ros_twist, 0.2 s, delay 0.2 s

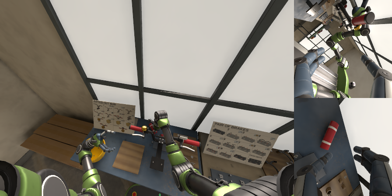R 588 -95 904, 50 -13 -85, 76 -41 51, 52, tips 0 -35 145, 12 34 147, -12 34 147. L 390 235 1032, -12 -98 15, 77 1 64, 90, tips 0 54 146, 12 -53 147, -12 -53 147. Base. Camera 116 2 1703, 72 1 -69, 1 -100 0

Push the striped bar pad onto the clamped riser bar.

right_twist: {linear: {x: 0.035, y: 0.016, z: -0.043}, angular: {x: -0.20, y: 0.05, z: 1.27}}
right_gripper: {position: 0.053}
right_thumb: {thumb_x: 0.000, thumb_y: 0.000, thumb_z: 0.000}
right_index: {index_x: 0.000, index_y: 0.000, index_z: 0.000}
right_middle: {middle_x: 0.000, middle_y: 0.000, middle_z: 0.000}
left_twist: {linear: {x: 0.000, y: 0.000, z: 0.000}, angular: {x: 0.00, y: 0.00, z: 0.00}}
left_gripper: {position: 0.091}
left_thumb: {thumb_x: 0.000, thumb_y: 0.000, thumb_z: 0.000}
left_index: {index_x: 0.000, index_y: 0.000, index_z: 0.000}
left_middle: {middle_x: 0.000, middle_y: 0.000, middle_z: 0.000}
cmd_vel: {linear: {x: 0.000, y: 0.000}, angular: {z: 0.00}}
